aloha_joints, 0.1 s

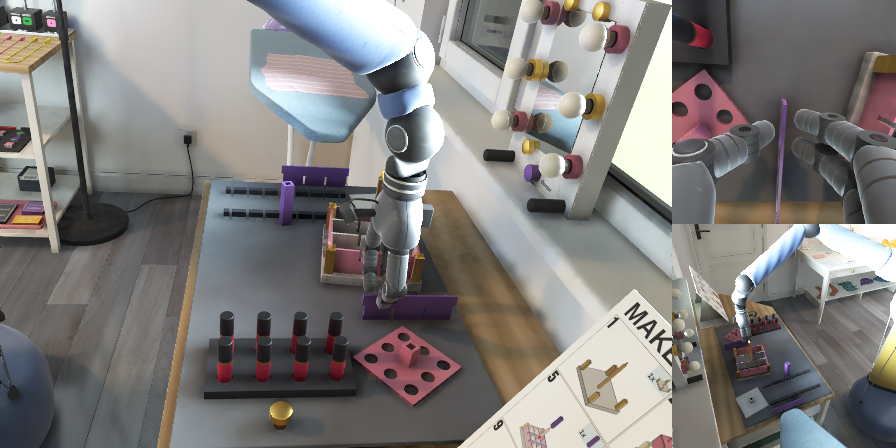R joints 1 111 -43 80 -50 30 37, 408 -1013 828, 3 3 -100, 70 71 5, 17, tips 0 -21 176, 15 19 178, -15 19 178. Torso joints 609. Base. Camera -219 -1343 1337, 71 49 -50, 61 -78 11
[0.018, 1.944, -0.742, 1.396, -0.877, 0.517, 0.643, 0.11, 0.000, -0.021, 0.176, 0.015, 0.019, 0.178, -0.015, 0.019, 0.178, 0.609, 0.000, 0.000, 0.000]

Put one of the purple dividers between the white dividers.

[0.004, 1.941, -0.747, 1.398, -0.853, 0.513, 0.654, 0.12, 0.000, -0.021, 0.176, 0.015, 0.019, 0.178, -0.015, 0.019, 0.178, 0.610, 0.000, 0.000, 0.000]
